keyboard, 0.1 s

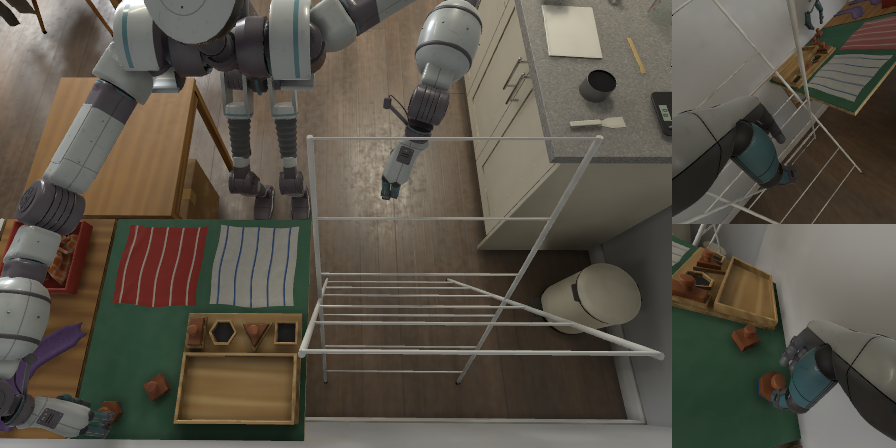R -617 1129 -53, 0 100 1, 90 0 -44, 46, tips 21 25 153, 30 91 155, 5 91 154. L 147 1018 526, 0 100 -1, 39 1 92, 28, tips 21 -24 153, 22 -91 154, 8 -54 93. Base. Camera 1210, -1 93 37, 100 1 0

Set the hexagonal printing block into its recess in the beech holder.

R> f3 s1 L> x1
